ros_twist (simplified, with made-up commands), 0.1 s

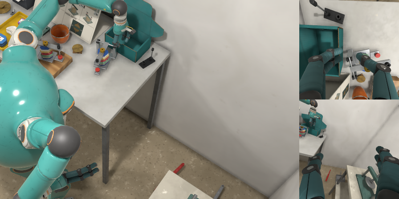R 155 -370 347, 90 42 -9, 40 -76 52, 126, tips 0 -75 146, 12 74 147, -12 74 147. L 502 309 154, 8 -1 -100, -79 -61 -6, 34, tips 0 26 145, 12 -24 146, -12 -25 146. Base. Camera 82 -967 1629, 25 51 -83, 95 -31 10

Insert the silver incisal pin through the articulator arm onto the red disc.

right_twist: {linear: {x: 0.000, y: 0.000, z: 0.000}, angular: {x: 0.00, y: 0.00, z: 0.00}}
right_gripper: {position: 0.126}
right_thumb: {thumb_x: 0.000, thumb_y: 0.000, thumb_z: 0.000}
right_index: {index_x: 0.000, index_y: 0.000, index_z: 0.000}
right_middle: {middle_x: 0.000, middle_y: 0.000, middle_z: 0.000}
left_twist: {linear: {x: 0.249, y: -0.048, z: -0.025}, angular: {x: -0.26, y: -0.27, z: 0.97}}
left_gripper: {position: 0.024}
left_thumb: {thumb_x: 0.000, thumb_y: -0.096, thumb_z: -0.030}
left_index: {index_x: 0.000, index_y: 0.062, index_z: -0.020}
left_middle: {middle_x: 0.000, middle_y: 0.064, middle_z: -0.020}
cmd_vel: {linear: {x: 0.000, y: 0.000}, angular: {z: 0.00}}
